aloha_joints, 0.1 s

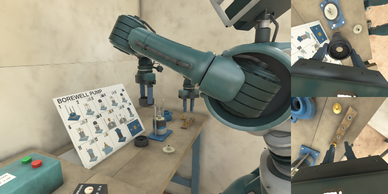R joints 81 81 -86 123 -95 87 -92, 355 -347 100, 1 -2 -100, -71 -71 1, 31. L joints 115 6 -107 81 -63 81 -55, 452 -35 222, 0 0 -100, -82 58 0, 70. Torso joints 324. Base. Camera 37 639 410, 52 -83 -22, -85 -52 -3
[2.012, 0.097, -1.861, 1.419, -1.095, 1.413, -0.963, 0.64, 1.405, 1.405, -1.504, 2.147, -1.663, 1.510, -1.609, 0.28, 0.324, 0.000, 0.000, 0.000]

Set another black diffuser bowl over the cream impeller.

[2.020, -0.059, -1.822, 1.243, -1.056, 1.470, -0.970, 0.55, 1.406, 1.406, -1.504, 2.147, -1.662, 1.510, -1.610, 0.28, 0.324, 0.000, 0.000, 0.000]
